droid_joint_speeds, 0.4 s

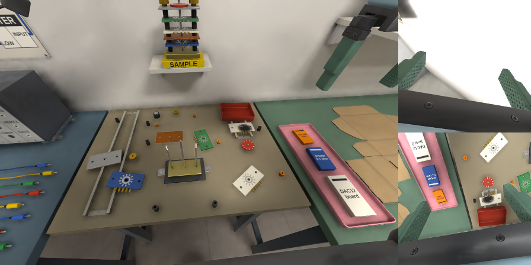R joints 14 134 42 107 135 -92 41, 415 -294 315, 0 0 -100, 0 100 0, 110. L joints 156 57 -95 113 30 -10 52, 562 127 514, 65 -72 23, 54 66 52, 110. Torso joints 343. Base. Head -5 48. Camera 214 -7 432, 67 -6 -74, -9 -100 0

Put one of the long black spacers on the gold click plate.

[0.00, 0.00, 0.00, 0.00, 0.00, 0.00, 0.00, 0.00, 0.08, 0.13, -0.15, 0.13, -0.87, 0.74, -0.22, 0.00, 0.001, 0.000, 0.000, 0.000, 0.00, 0.00]
